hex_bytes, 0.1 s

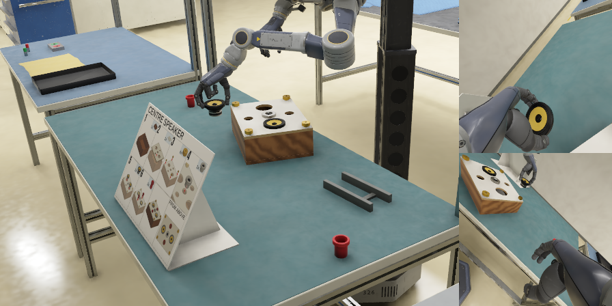R 127 628 2238, 0 100 0, -79 0 -61, 50, tips 14 14 124, 23 79 125, 6 80 125, -10 40 66, -22 39 59. L -101 645 1746, -1 100 0, 100 1 7, 65, tips 15 -6 124, 24 -86 125, 6 -86 125, -10 -42 56, -22 -42 51. Base. Camera 1630, -3 43 90, 100 8 0

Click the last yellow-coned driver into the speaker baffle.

80080080080080080079D8008008008008008008008008008008008008008008008799057C6800800800795800800800800800800800800800800800800800800800800800800
